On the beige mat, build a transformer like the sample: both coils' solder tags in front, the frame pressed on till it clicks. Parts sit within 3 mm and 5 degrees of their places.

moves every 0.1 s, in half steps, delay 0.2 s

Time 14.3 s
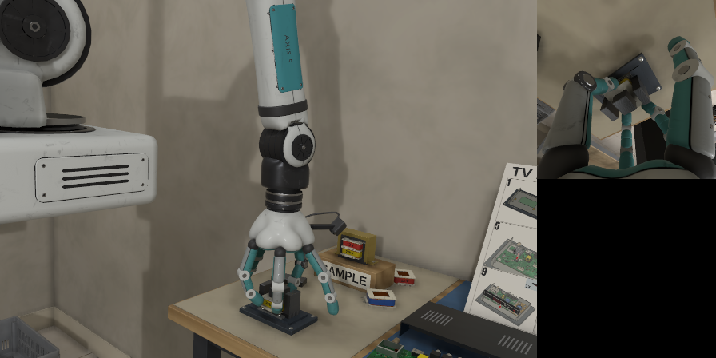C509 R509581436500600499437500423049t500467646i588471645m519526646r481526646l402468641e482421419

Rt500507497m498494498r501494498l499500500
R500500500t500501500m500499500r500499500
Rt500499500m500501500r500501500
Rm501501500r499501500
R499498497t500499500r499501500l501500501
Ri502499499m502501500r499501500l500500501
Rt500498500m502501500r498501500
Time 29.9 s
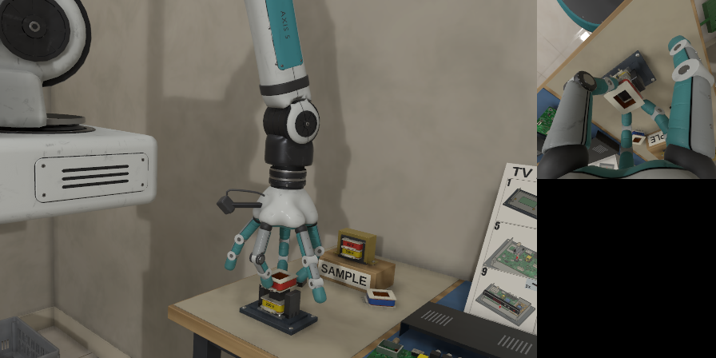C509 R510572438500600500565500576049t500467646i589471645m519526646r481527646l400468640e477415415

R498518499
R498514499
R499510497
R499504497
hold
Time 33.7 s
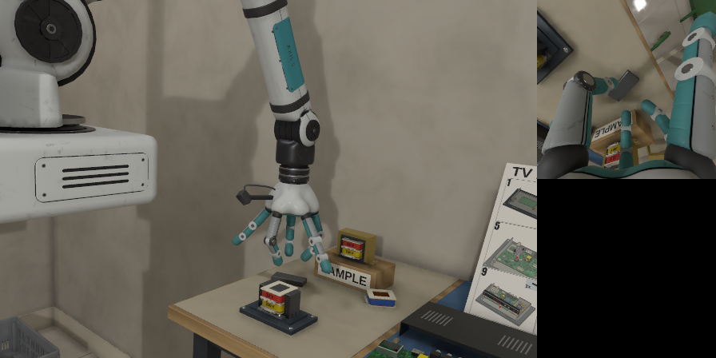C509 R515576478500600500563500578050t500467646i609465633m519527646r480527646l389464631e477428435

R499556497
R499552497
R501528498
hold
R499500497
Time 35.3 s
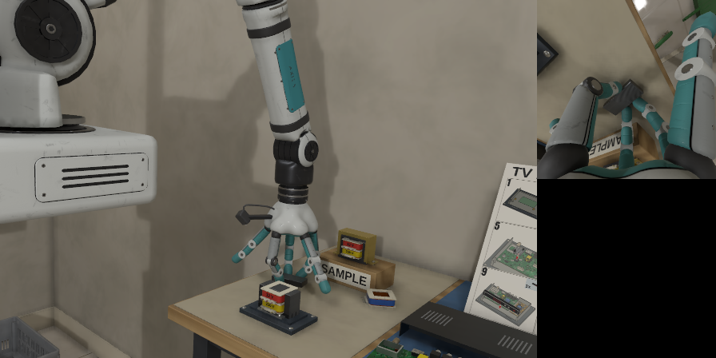C509 R515586478500600500563500578029t500475647i609465633m511515646r486520646l389464631e481435439

Ri495501504m498495498r504492497l507502505
Rt500509496i495501503l506502505
Ri495501504m499495498l506502504
Rl506502504
Ri495502503l503501502
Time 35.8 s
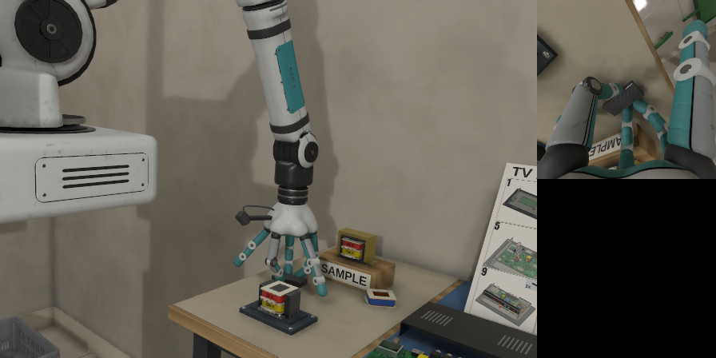C509 R515586478500600500563500578027t500477646i601467639m510516645r488519646l398467638e481435439

R499482484500502500500i498501501l504501502
R493454461500506500500
R489438432500508500500i497501501m500495498r503492496l503501502
R485438402500510500500i496501502l504501502
R483446387500510500500i495502503
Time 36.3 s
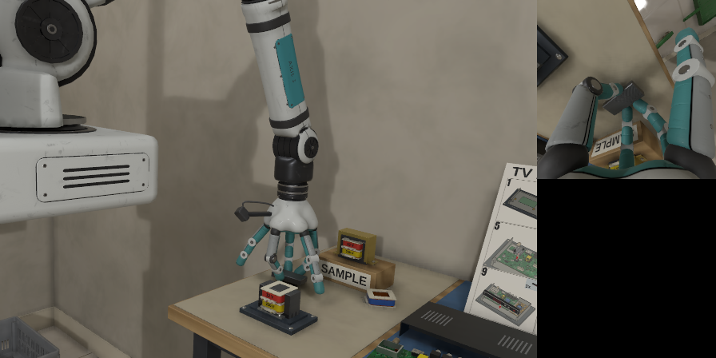C509 R514580473500600500565500576027t500477646i597468641m510516645r488519646l405469642e478427433

R481456380499510502500i495502502r502492496l502501501
R484476389499510502500l502501501
R486500410499510502500
R489512442498508499500
R495508472498504499500
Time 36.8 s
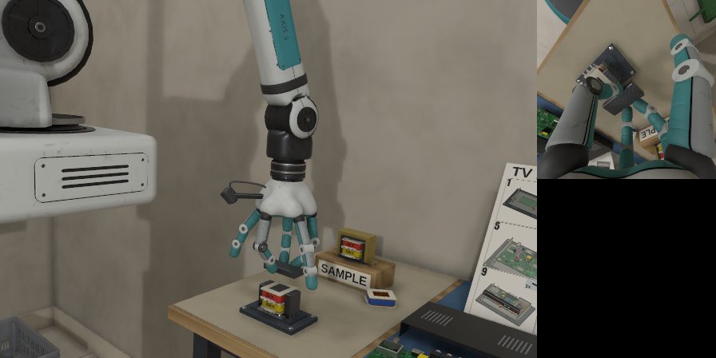C509 R510570444500600501572499569027t500477646i590471645m511516645r488519646l408470644e475415416

hold
hold
Rt500510495i499500501m501495498r502492496l501500500
R500500500
R500502500498500499500
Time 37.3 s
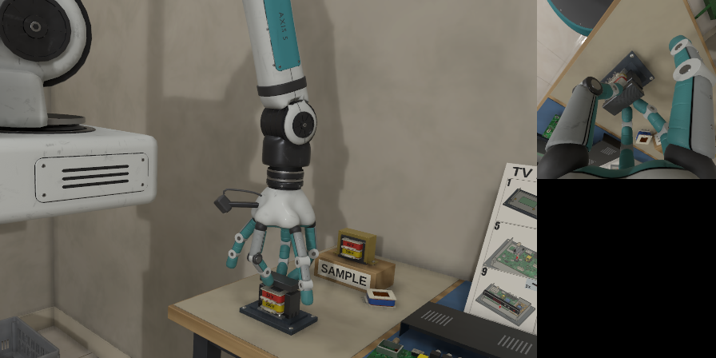C509 R509572439500600500574500567027t500477646i590471644m511516645r488519646l409471645e476415416

R500504500l501500500
R500506500498500499500
R499504497
R499500497
hold
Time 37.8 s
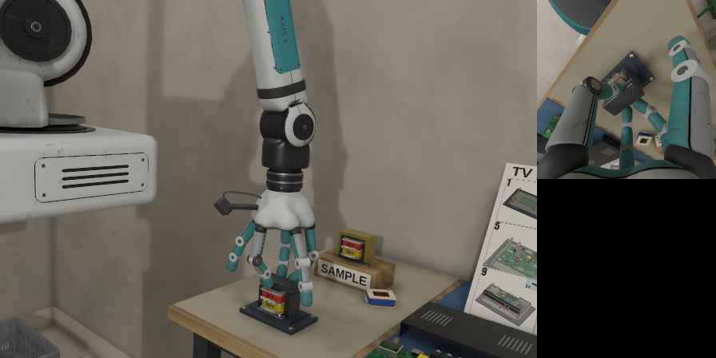C509 R509573439501600499574500567027t500477646i589471645m511516645r488519645l411471645e477416417

hold
Rt500505498m501497500r501495499
Rt500501500m500499500r500499500
Rt500499500m500501500r500501500
Rm501501500r499501500
Rt500499499r499501499
Rm501501500
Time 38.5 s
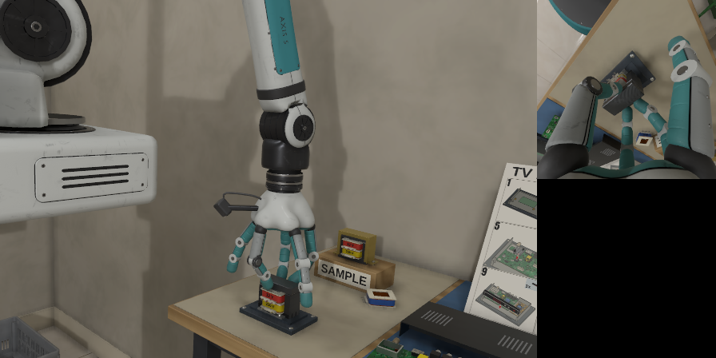C509 R509573439501600499574500567030t500476646i589471645m511517645r488520646l411471645e477416417

hold
hold
R503478502502502501500t500497500m502502499r498502500
R508440510t500493501i511496494m506507501r495506501l490497494
R520418531502502501500t500490501i513496492m508510501r493508501l484495491
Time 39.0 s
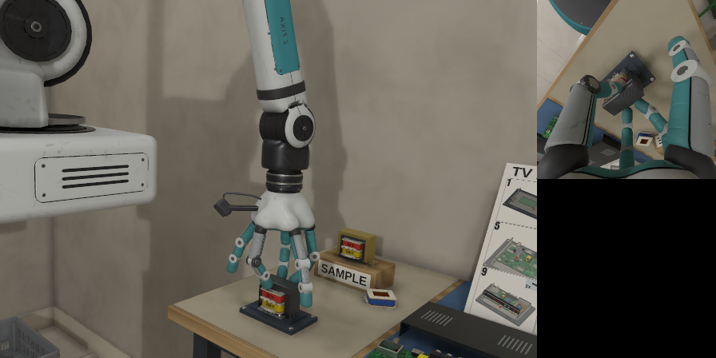C509 R509572439501600499574500567032t500475646i589471645m512518645r487521645l411471645e476415416

R537420559502504501500i516495489
R554444583i513496491m504506501r496504501l489496492
R564472597500504500500t500498500i509497493l491497492
R568494603i506498495l492498493
R568504603502502501500i505498496m501501500
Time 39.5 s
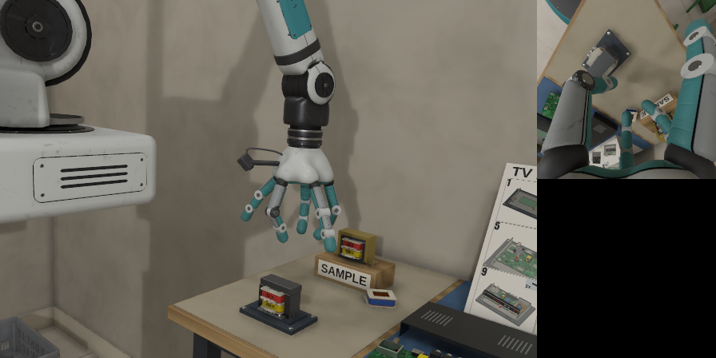C509 R520555457500600500576500565054t500465647i608465633m520528646r480529647l393465634e471413417

R566508601502502501500l497499498
R566508601501504498500
R567508604
R567506604503502499500
R565508600503502499500
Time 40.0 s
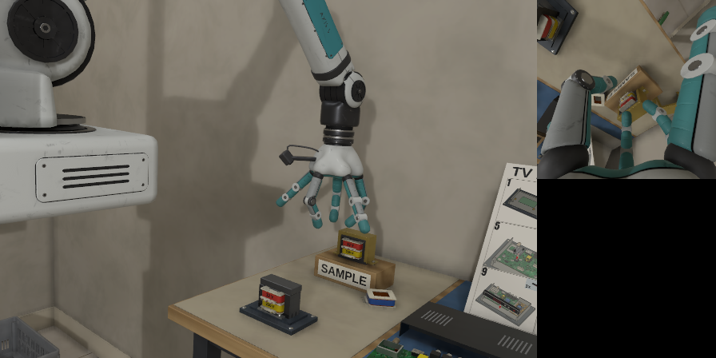C509 R538558485500600499578501563055t500464647i613463629m521529646r479529647l387463629e482429432

R562512594501504498500
R557520583
R547532569503502499500
R534536550
R517522524
